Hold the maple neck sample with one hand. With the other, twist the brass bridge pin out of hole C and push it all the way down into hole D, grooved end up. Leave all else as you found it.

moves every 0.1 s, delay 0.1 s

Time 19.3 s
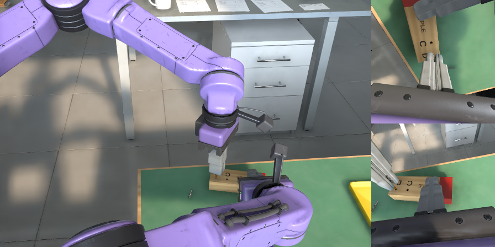C536 R532649404493544589600499508000e478590306 L513647405501600500455500411003e441567439

hold
L503504502
L503505502
L503507501
L502507501
L502507501
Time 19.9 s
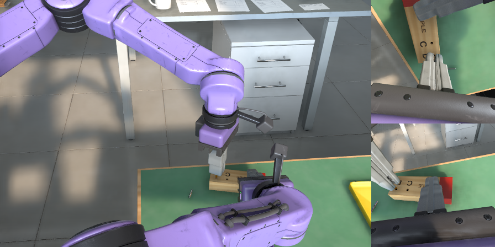C536 R532649404493544589600499508000e478590306 L513648405501600500455500411003e441568439

L502507501
L502508502
L502508502
L502509502
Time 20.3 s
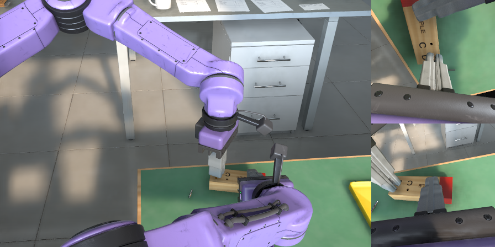C536 R532649404493544589600499508000e478590306 L513649405501600500455500411003e441569439

L503502501
hold
hold
hold
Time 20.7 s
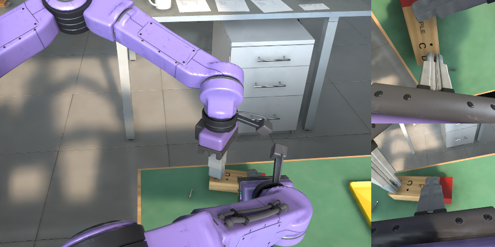C536 R532649404493544589600499508000e478590306 L513649405500600500455500411003e441569439

hold
hold
L502502501
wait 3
L502502501500500501510
hold
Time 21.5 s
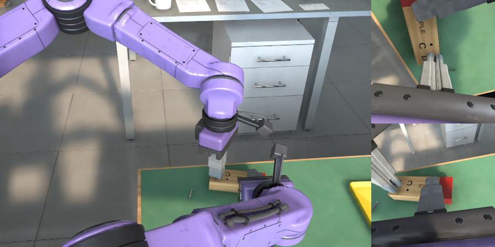C536 R532649404493544589600499508000e478590306 L513649405501600500455500411003e441569439

hold
hold
hold
L502500501
L502497501
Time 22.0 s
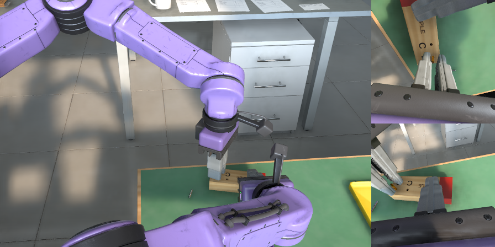C536 R532649404493544589600499508000e478590306 L513649405500600500455500411013e441569439

L503495501
L503495501
L503495501
L503495501
